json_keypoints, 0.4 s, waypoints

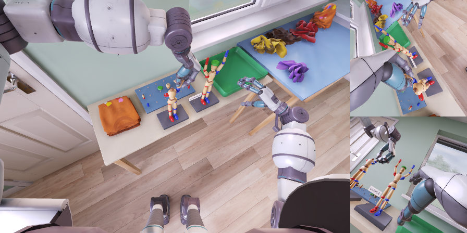R 591 -353 895, 56 66 -50, 33 38 87, 119, tips 21 -14 152, 30 130 154, 6 130 154. L 560 -21 1011, -8 38 -92, -51 78 36, 3, tips 22 -47 152, 34 -70 154, 9 -72 153. Base. Camera 122 1 1507, 47 0 -88, 1 -100 0
{"right": {"points": [524.1, -432.8, 955.4, 568.1, -379.6, 835.1, 613.8, -327.0, 955.4], "thumb": [21.3, -13.6, 151.9], "index": [29.9, 129.7, 153.6], "middle": [5.8, 130.3, 154.5]}, "left": {"points": [570.2, -66.3, 1121.7, 554.4, -12.1, 1015.2, 566.2, -30.0, 1006.8], "thumb": [22.2, -47.4, 151.8], "index": [34.2, -70.0, 153.6], "middle": [9.2, -71.6, 153.4]}, "base": [0.0, 0.0, 0.000]}

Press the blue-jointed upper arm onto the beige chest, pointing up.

{"right": {"points": [524.0, -432.8, 955.0, 568.0, -379.7, 834.7, 613.7, -327.1, 955.0], "thumb": [21.2, -13.5, 151.9], "index": [30.0, 129.5, 153.6], "middle": [5.7, 130.2, 154.5]}, "left": {"points": [572.1, -66.6, 1130.6, 558.9, -10.5, 1024.9, 570.1, -25.4, 1017.5], "thumb": [21.1, -63.8, 145.8], "index": [31.6, -61.5, 150.6], "middle": [8.1, -62.1, 149.4]}, "base": [0.0, -0.1, 0.000]}
